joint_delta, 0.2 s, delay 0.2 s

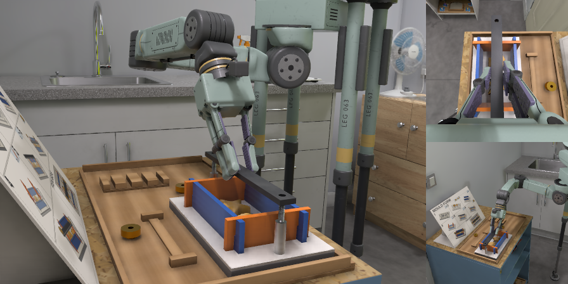R joints 49 94 -81 113 -88 61 10, 747 184 913, 32 49 -81, 84 -55 -1, 24. Torso joints 618. Base. Camera 1311 523 1095, -80 -56 -22, -57 82 2

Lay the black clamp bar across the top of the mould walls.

R503493490505489493502489 B500500500
